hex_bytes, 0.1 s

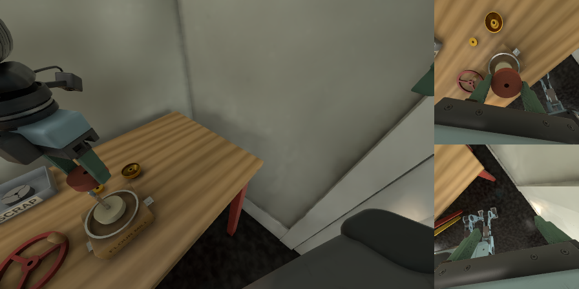R 319 66 202, 0 100 0, 93 0 35, 110. L -239 218 159, 0 100 0, 98 0 -21, 57. Base. Camera 410, 0 68 73, 100 0 0

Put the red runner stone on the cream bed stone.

8008008008008008000007CE7EB82F8008008009E0800800800
